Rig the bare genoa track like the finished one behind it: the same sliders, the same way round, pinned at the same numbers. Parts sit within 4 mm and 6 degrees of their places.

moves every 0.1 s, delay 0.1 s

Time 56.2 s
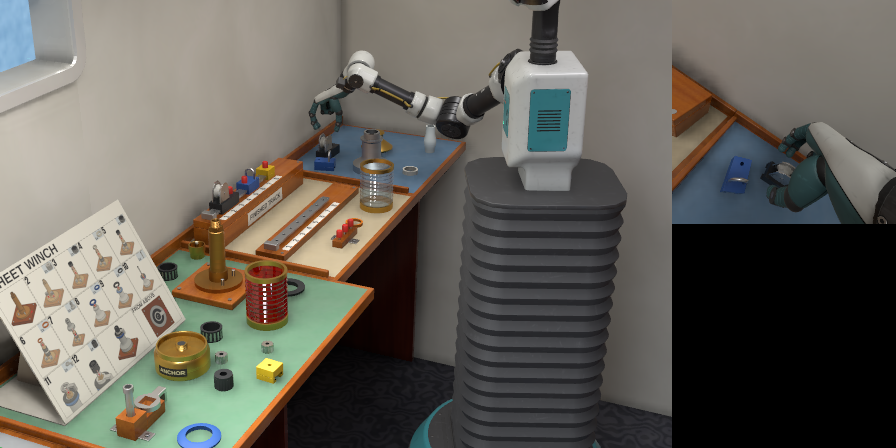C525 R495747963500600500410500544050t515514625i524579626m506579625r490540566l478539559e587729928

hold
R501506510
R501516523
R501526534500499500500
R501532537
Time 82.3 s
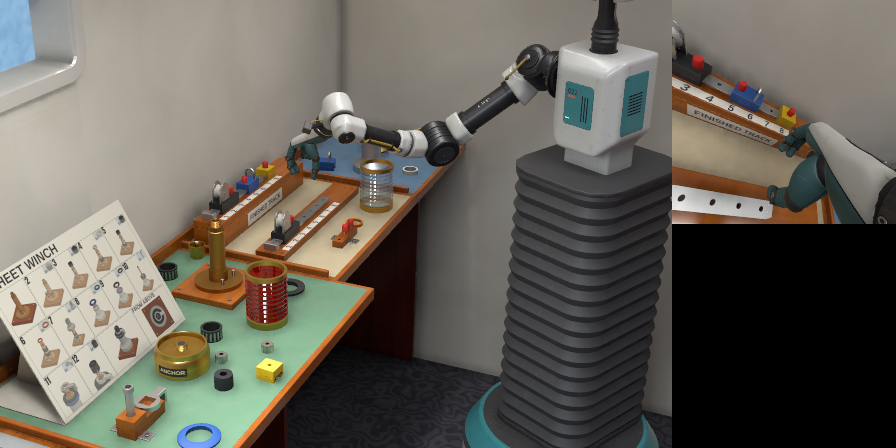C525 R480751878500600500423500563050t515514624i524580625m506579625r490540566l478539560e571732884

R509499537500514500500
R510499543500517500500
R511499547500519500500
R511500547500519500500
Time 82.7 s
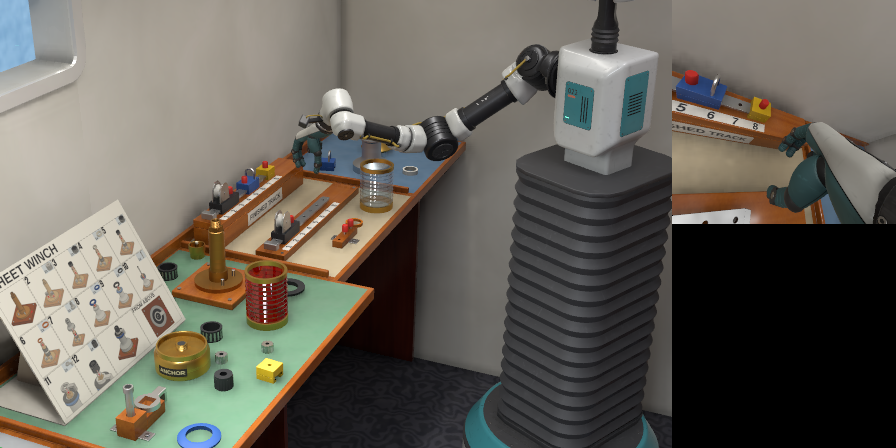C525 R483751893500600500437500578050t515514624i524580625m506579625r490540566l478539560e571732893

R511499546500518500500
R511499546500518500500
R512499547500519500500
R512500548501519500500
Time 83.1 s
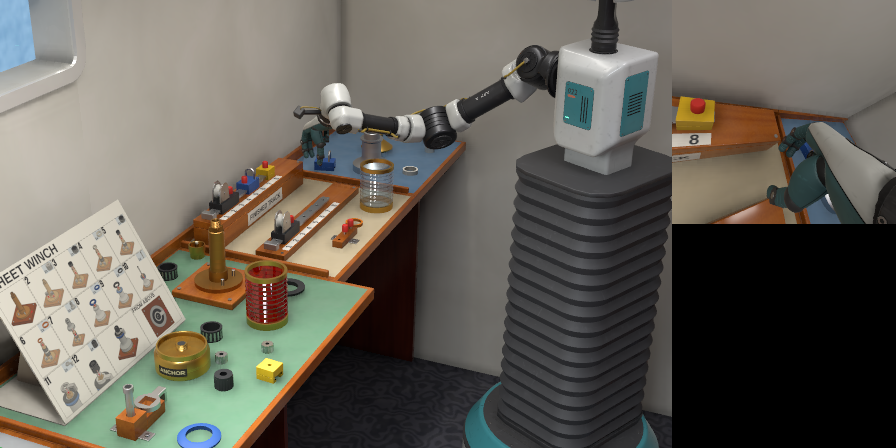C525 R487752911500600499459501591050t515514624i524580625m506579625r490540566l478539560e572729906

R511500548501519500500
R511500547500519500500
R511499547500519500500
R512500547500519500500
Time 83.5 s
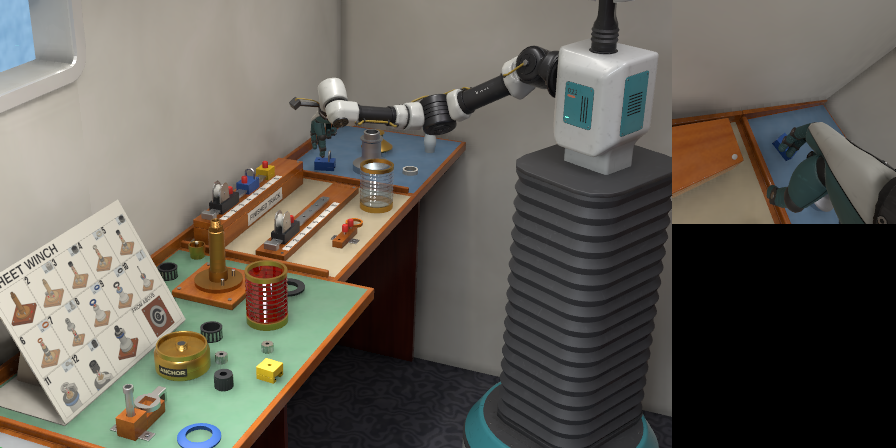C525 R491753931500600500484500599050t515514624i524580625m506579625r490540566l478539560e574723918

R511503545500518500500
R511506542500516500500
R509507534500513500500
R507506525501510500500
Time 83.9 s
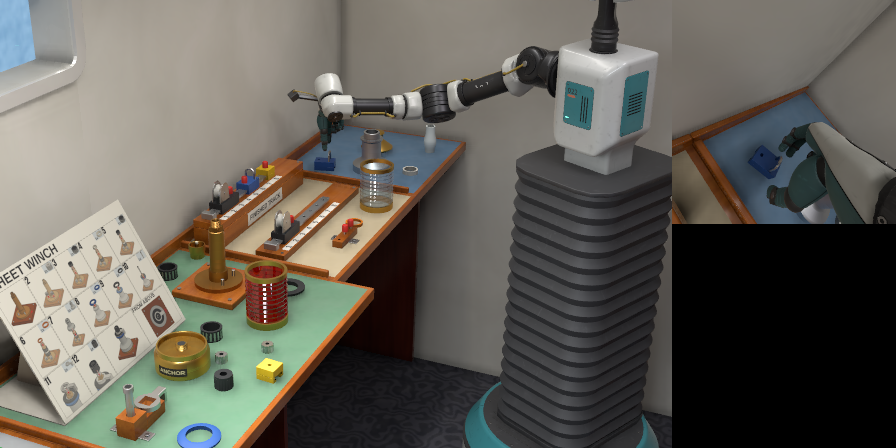C525 R494755948500600499508501600050t515514624i524580625m506579625r490540566l478539560e574717925

R505503513501506500500
hold
hold
hold
hold
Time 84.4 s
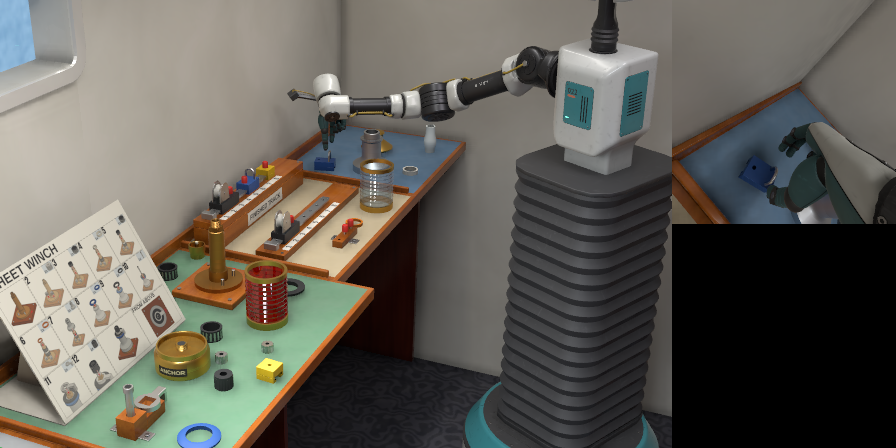C525 R495756954500600500515500599050t515514624i524580625m506579625r490540566l478539560e574716925

hold
R502499499
hold
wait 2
R503509499
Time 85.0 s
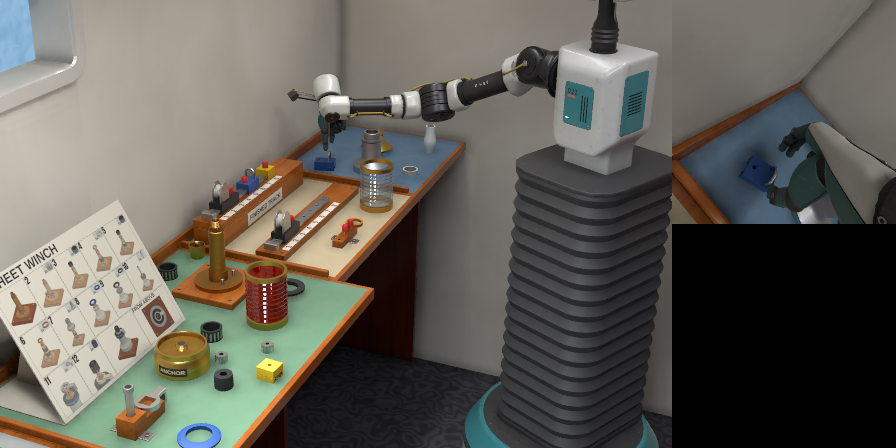C525 R495757953500600500515500599050t515514624i524580625m506579625r490540566l478539560e574716925

R503520499
R503529499
R502529499500500500500
R502526499
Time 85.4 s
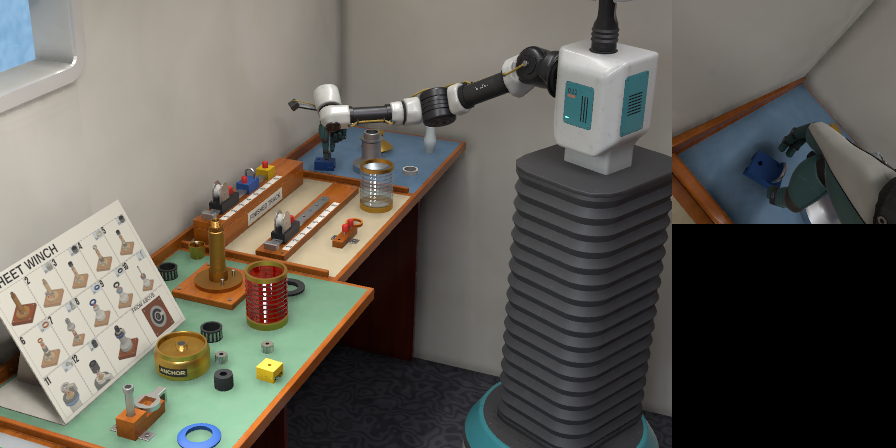C525 R496765953500600500515500599050t515514624i524580625m506579625r490540566l478539560e574719923

R502521499
R502511499
hold
hold
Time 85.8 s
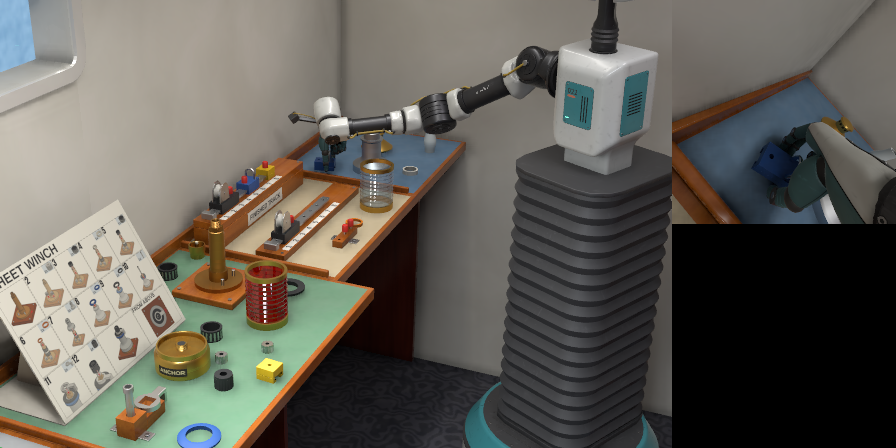C525 R496773953500600500515500599050t515514624i524580625m506579625r490540566l478539560e574722918

hold
hold
hold
R502497500
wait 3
Rt500512500i500488500m500489500
hold
Rt500511500i500488500m500488500
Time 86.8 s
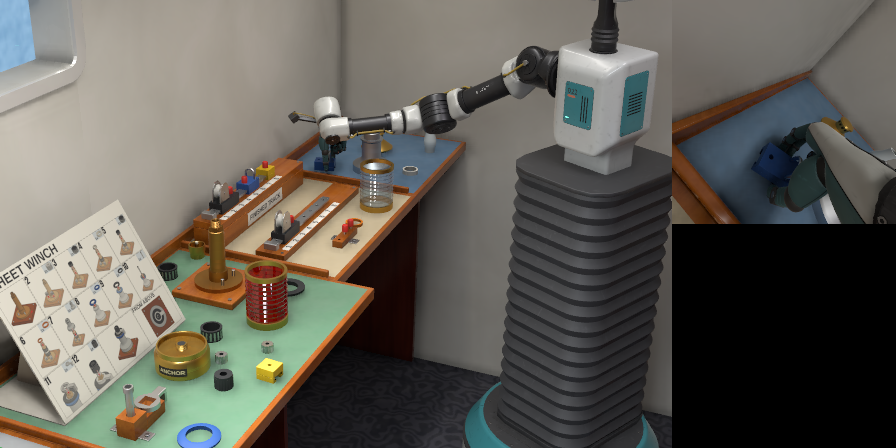C525 R496773953500600500515500599044t515517625i524577625m506577625r490540566l478539560e574722919

Rt500504499i499500500m500500499
Rt502517495i499495498m500495497r500501498l501501498
Rt503529490i498489496m500490495r500500497
R502490498500499500500t503530490i498486496m500486495r500500497l501500497
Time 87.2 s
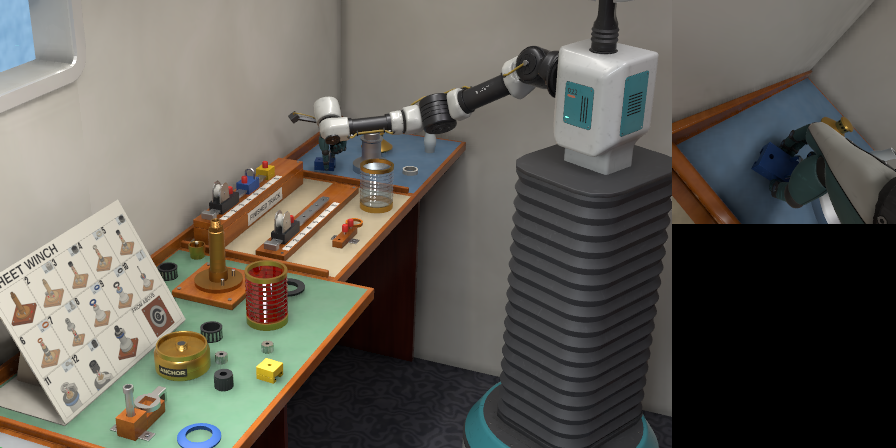C525 R496773953500600500515500599033t515523624i524572625m506572625r490541565l479540559e574722919

R503475496500498500500t503530490i498482496m499483495r500500497l501500498
R503464490500494501500r500500497l500500498
R504461480500488501500r500500497l500500498
R504468471500482500500m500485494r500500497l500500498
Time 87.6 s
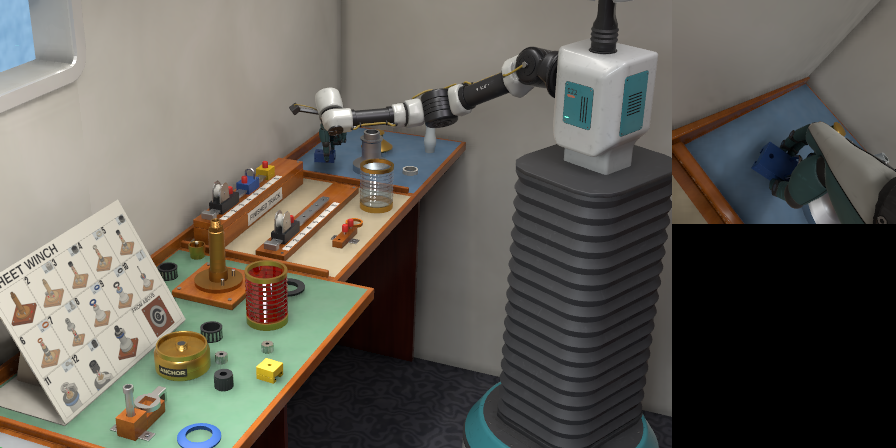C525 R496764951499600500509500600032t515524624i523571625m506570625r490540561l479540556e576720924

R504479467500480499500
R504491466499479499500t502531489i499484495r500501498l500501498
R504496466499479500500
R504498466500480500500
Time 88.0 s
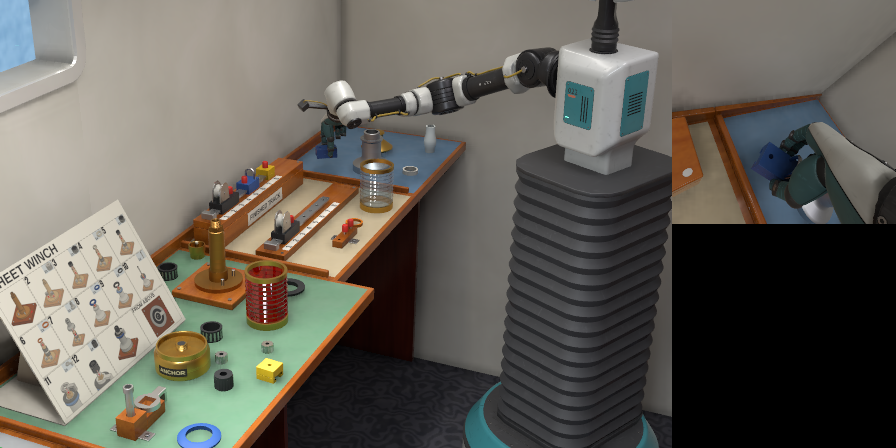C525 R497758938500600500482500598032t515523624i524570625m507570625r491541558l479540553e580715934

R504498466500480500500r499501498l500501498
R503498466499480500500
R503497466500479500500
R503498466500479500500t503531489r500502499
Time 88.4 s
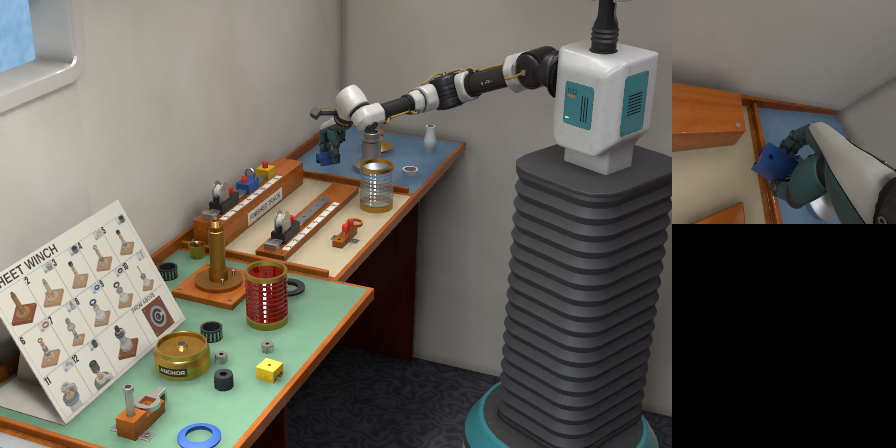C525 R498758925500600500455500589032t515523624i524570625m507570625r490542556l478541551e583712938

R503499466500480500500
R503498466499480500500
R503498466499480500500
R503498466500480500500
